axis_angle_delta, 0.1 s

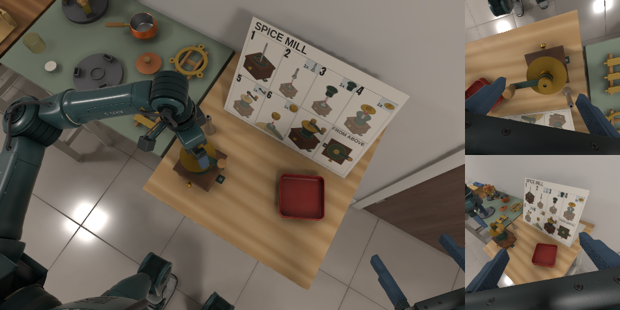R 463 -341 391, 59 64 -50, 73 -68 -1, 110. L 479 113 226, -3 -9 -100, 45 89 -9, 110. Base. Camera 304 -106 927, 27 17 -95, 52 -86 0

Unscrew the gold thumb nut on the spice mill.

right position: 0.0 0.0 0.0
left position: 0.5 -0.1 0.2; rotation: 0.67 -0.29 -0.68 5.9
base: 0.0 0.0 0.0
